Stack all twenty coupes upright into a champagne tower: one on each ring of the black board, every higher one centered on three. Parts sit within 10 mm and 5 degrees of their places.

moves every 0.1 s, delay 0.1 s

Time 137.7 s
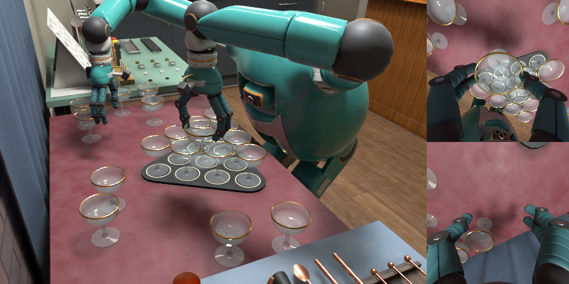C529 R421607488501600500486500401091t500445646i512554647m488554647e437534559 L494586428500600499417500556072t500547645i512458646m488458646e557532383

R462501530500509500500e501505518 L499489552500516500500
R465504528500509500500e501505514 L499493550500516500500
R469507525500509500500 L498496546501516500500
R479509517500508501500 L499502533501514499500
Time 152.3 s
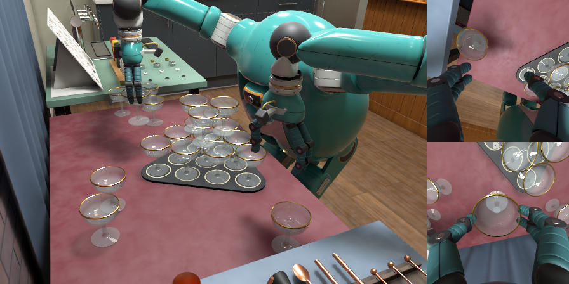C529 R449589479500600500516500401071t500453645i512541646m488541646e439529554 L534593402500600500428500569092t500556645i512446647m488446647e608540384

R539488467e510487462 L511523469500496500500
R538491469500499499500e512488463 L508526477500495500500
R535494472e512491466 L505526485499496500500
R525500479 L503520492499497500500
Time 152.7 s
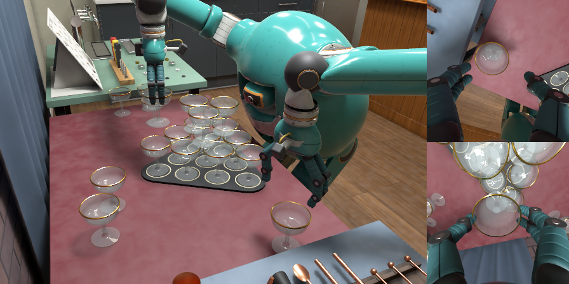C529 R466584465500600501517501401071t500453645i512541646m488541646e443524537 L539603389500600501423500564092t500556645i512446647m488446647e615541387

R514505488 L501513498
R505505496499500500500 L500506500500498501500
hold
L500500500500500500500
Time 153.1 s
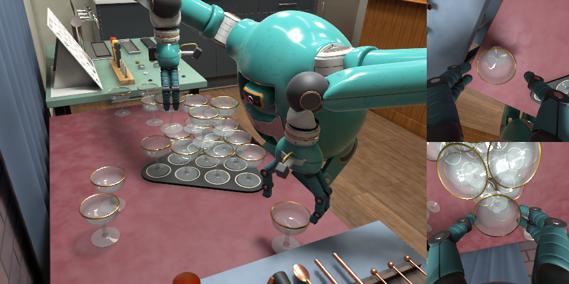C529 R474585459500600500518500402071t500453645i512541646m488541646e445523529 L540609387500600500421500561092t500556645i512446647m488446647e615541387

R500500500
hold
hold
hold
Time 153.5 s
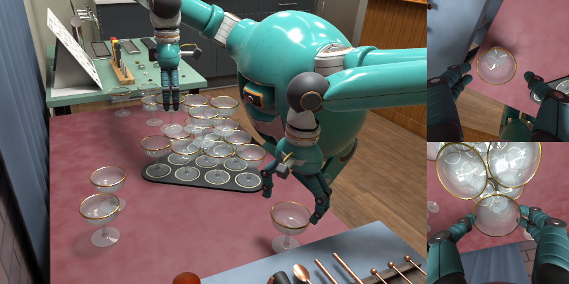C529 R474585459500600500518500402071t500453645i512541646m488541646e445523529 L540609387500600500421500561092t500556645i512446647m488446647e615541387

R501506499 L500505499
R501513498 L501511498
R501517498 L501514498
R502515499 L501514499
